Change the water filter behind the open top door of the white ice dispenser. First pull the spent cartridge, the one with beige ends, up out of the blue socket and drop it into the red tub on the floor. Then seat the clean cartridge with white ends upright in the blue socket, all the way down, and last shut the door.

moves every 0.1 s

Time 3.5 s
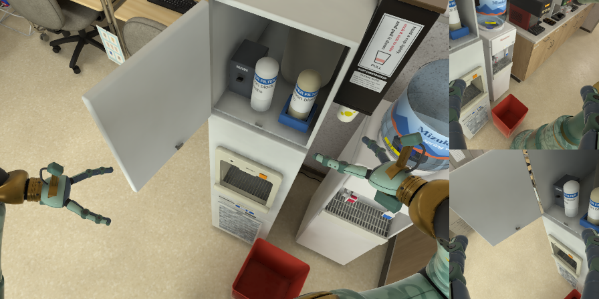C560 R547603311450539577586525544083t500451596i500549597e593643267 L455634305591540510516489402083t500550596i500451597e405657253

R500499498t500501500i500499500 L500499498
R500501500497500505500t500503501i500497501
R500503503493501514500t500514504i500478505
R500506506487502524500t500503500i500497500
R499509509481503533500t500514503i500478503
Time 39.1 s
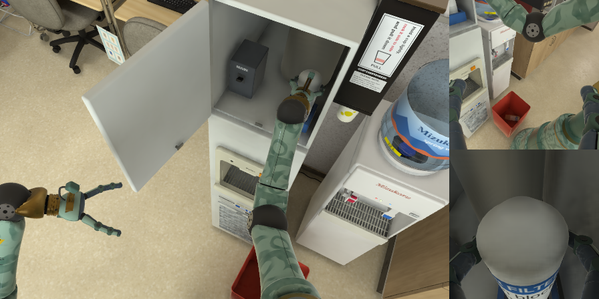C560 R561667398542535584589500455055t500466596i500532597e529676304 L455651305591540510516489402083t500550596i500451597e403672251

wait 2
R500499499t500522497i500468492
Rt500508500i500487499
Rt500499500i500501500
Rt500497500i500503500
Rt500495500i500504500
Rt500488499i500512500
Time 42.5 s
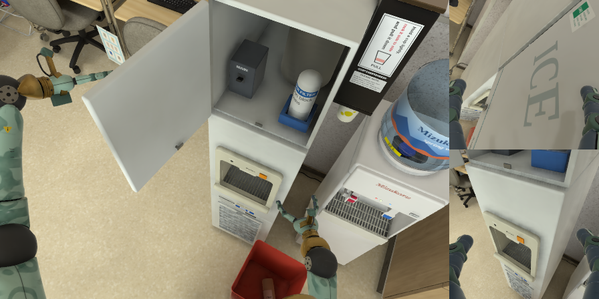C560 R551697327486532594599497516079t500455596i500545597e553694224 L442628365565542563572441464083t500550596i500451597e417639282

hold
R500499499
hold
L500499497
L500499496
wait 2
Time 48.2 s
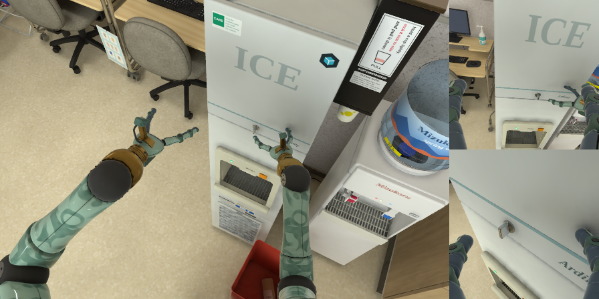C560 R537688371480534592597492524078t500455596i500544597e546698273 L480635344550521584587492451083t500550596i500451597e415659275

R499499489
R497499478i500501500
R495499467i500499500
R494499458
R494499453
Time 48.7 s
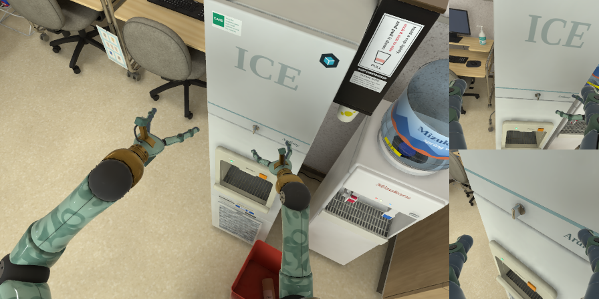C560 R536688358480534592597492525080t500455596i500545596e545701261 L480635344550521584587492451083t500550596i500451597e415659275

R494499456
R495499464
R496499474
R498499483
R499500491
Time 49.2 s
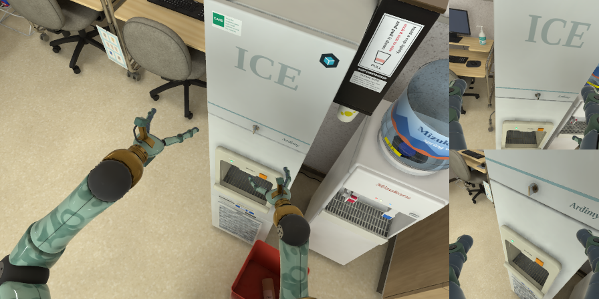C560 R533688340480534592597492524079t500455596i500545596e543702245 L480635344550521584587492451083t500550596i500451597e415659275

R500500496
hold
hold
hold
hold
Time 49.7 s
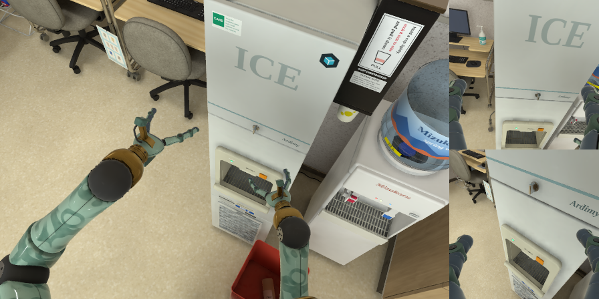C560 R533688340480534592597492524079t500455596i500545596e543702244 L480635344550521584587492451083t500550596i500451597e415659275

hold
hold
hold
hold
hold
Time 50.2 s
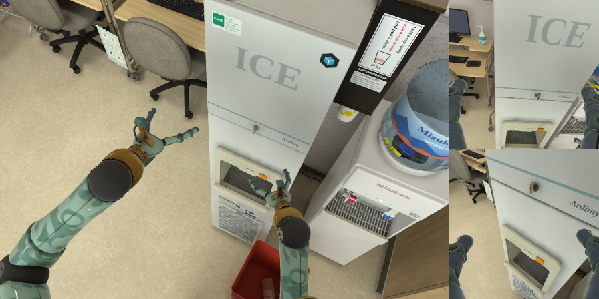C560 R533688340480534592597492525079t500455596i500545596e543702244 L480635344550521584587492451083t500550596i500451597e415659275

done
